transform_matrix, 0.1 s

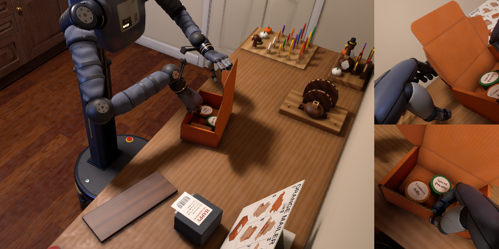R 444 -23 63, -17 18 -97, 97 19 -13, 0, tips 15 39 124, 22 51 124, 6 51 124, -10 42 56, -22 42 51. L 486 155 134, 58 -27 -76, -69 32 -64, 74, tips 15 -2 124, 20 -91 126, 4 -91 125, -12 -91 122, -28 -93 108. Base. Camera 999 -1115 1118, -34 65 -68, 86 51 6
right matrix: -0.162 0.973 -0.166 0.444 0.964 0.192 0.182 -0.023 0.209 -0.131 -0.969 0.063; gripper: 0.000; thumb: 0.015 0.039 0.124; index: 0.022 0.051 0.124; middle: 0.006 0.051 0.124; ring: -0.010 0.042 0.056; little: -0.022 0.042 0.051
left matrix: -0.421 -0.695 0.583 0.486 -0.907 0.318 -0.275 0.155 0.006 -0.645 -0.764 0.134; gripper: 0.074; thumb: 0.015 -0.002 0.124; index: 0.020 -0.091 0.126; middle: 0.004 -0.091 0.125; ring: -0.012 -0.091 0.122; little: -0.028 -0.093 0.108
base: 0.000 0.000 0.000

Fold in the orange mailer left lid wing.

right matrix: -0.158 0.972 -0.174 0.443 0.966 0.189 0.176 -0.024 0.204 -0.140 -0.969 0.055; thumb: 0.021 0.075 0.104; index: 0.019 0.035 0.116; middle: 0.005 0.035 0.114; ring: -0.011 0.042 0.057; little: -0.021 0.041 0.052
left matrix: -0.406 -0.699 0.589 0.486 -0.914 0.308 -0.265 0.132 0.004 -0.645 -0.764 0.135; index: 0.021 -0.092 0.126; middle: 0.004 -0.092 0.125
